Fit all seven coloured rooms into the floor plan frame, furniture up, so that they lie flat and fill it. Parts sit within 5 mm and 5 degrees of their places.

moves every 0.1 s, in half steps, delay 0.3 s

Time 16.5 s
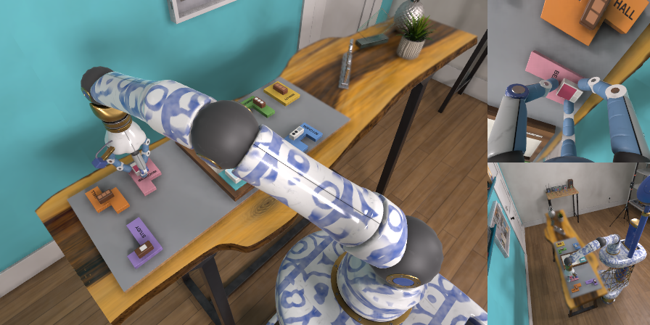C550 R432656374501600500438501578035t500473646i522512646m479512646e494579324

R500498500t500510496i485493493m515493493
R500488500
R502476500
R502458500m516493492
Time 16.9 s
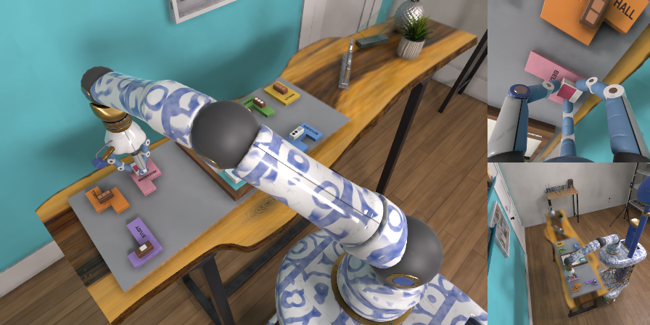C550 R432656374501600500438501578028t500477645i520510645m481510645e494579324

R500446500
R500450500
R500464500
R500480500
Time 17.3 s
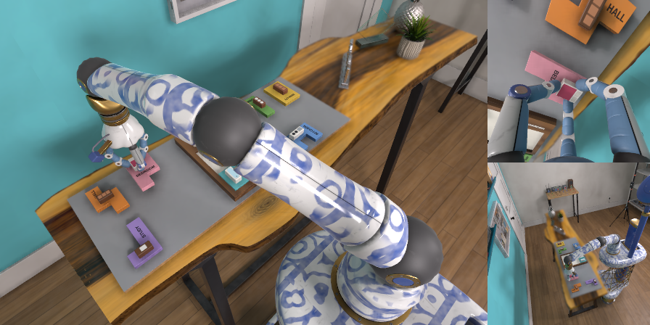C550 R432650374500600500438500578028t500478645i520510645m481510645e495577324

Ri484494493
hold
hold
R508500501500496500500
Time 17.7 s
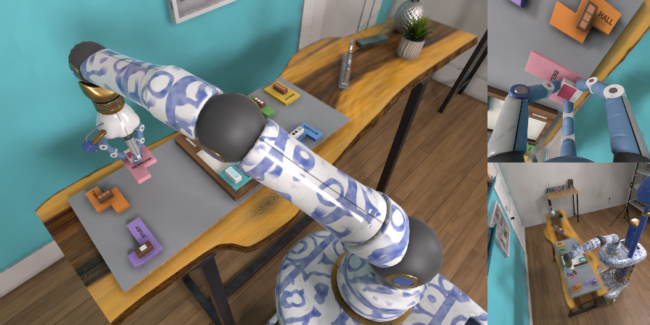C550 R432643374500600500438500578028t500478645i520510645m481510645e496576325

R518500501500490500500
R543498501500476500500
R567498502500460500500
R591498502500446500500m516494492
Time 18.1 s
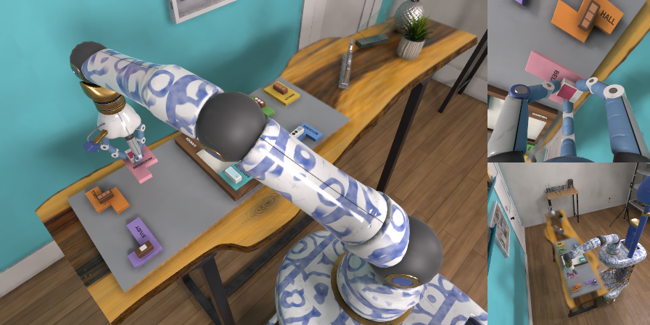C550 R433644374501600500436501577028t500478644i520510645m481510645e497575325

R608498503500436500500e566426482
R616498504500430500500
R618498504500430498500
R618498504500430498500i483494492
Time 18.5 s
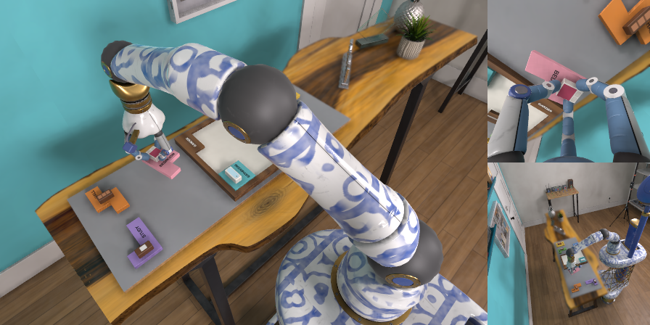C550 R449644374500600500415500552028t500478644i520510645m481510645e505563321

R616498504500430498500
R616498504500430498500
R616498504500432498500
R612498505500434498500
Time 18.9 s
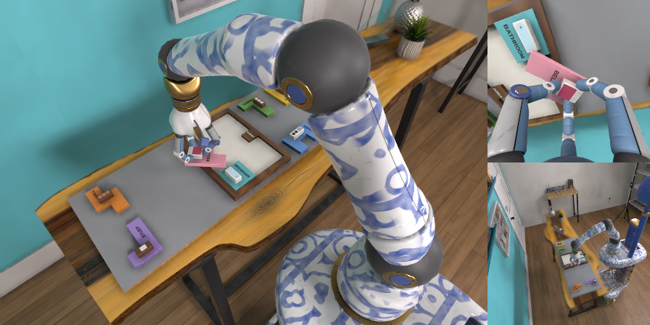C550 R474644375499600500400499502028t500478644i520510645m481510645e522549319

R602500504500438498500
R578504504499452496500i483494492m517495492
R553508504499468496500
R527518504500484498500
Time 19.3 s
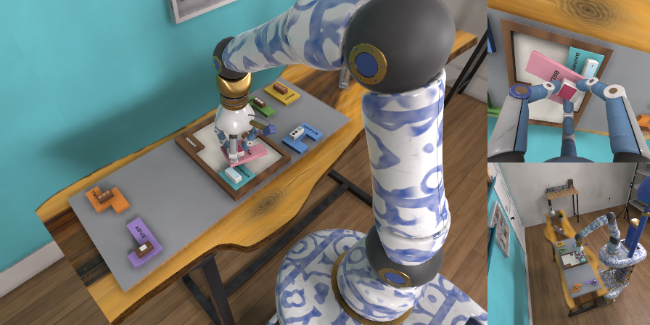C550 R498643375499600499412499453028t500478644i519511645m481510645e539542318

R511528502
R502524502
R500514500
hold
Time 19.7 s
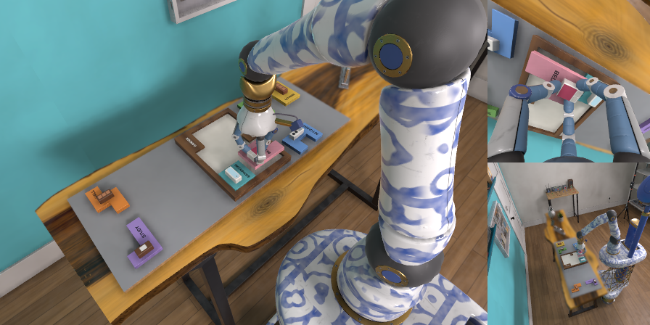C550 R508647375500600499423499436028t500478644i520511645m481511645e544540317

hold
hold
R500500500498498500500t500508497i482495492
R500502500
R500506500
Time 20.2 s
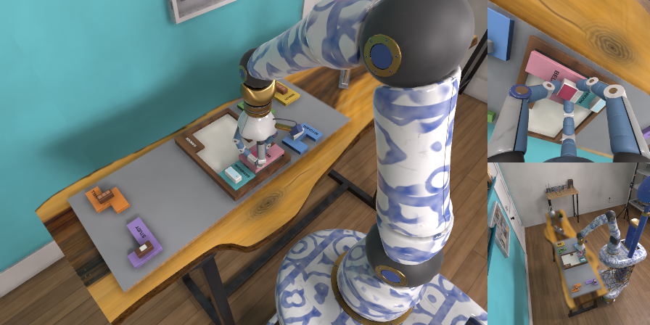C550 R508649376500600499423499436028t500478644i520511645m481511645e543541318

R500510498
R500512498
R500512500
R500508498
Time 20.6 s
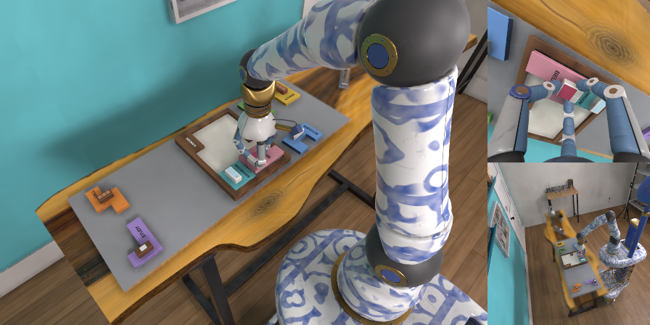C550 R508650375500600498424499435028t500479645i519511645m481511645e542541319

R499506496
R499504496500498500500
R500504498
hold
